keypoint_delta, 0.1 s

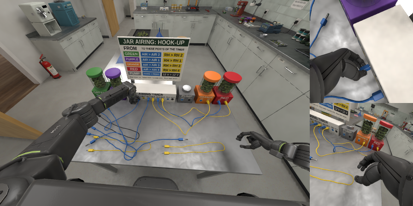R 418 510 174, -37 93 6, 16 0 99, 21, tips 12 23 104, 20 56 105, 5 56 105, -9 34 55, -18 32 50. L -130 608 543, 60 72 34, 77 -64 -1, 7, tips 12 -30 104, 20 -50 105, 5 -50 105, -8 -35 48, -18 -34 44. Base. Head 4 50. Camera 651, 0 77 64, 100 0 0

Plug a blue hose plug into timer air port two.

R500500500501500504500500495t500500500r500500500l500500500 L504502503492504506503494506t507458471i495524488m498523486r500500499l500500500 B500500500
